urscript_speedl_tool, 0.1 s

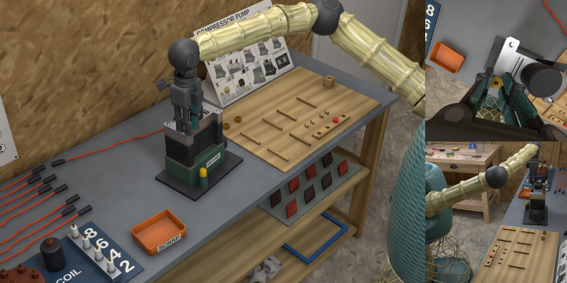R -83 954 1296, 0 100 1, 54 0 84, 22. Camera 1197, -1 62 79, 100 1 0

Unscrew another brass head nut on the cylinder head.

speedl(in_tool([0.000, 0.000, 0.000, -0.02, -0.02, -1.78]), a=5)
rq_move(255)
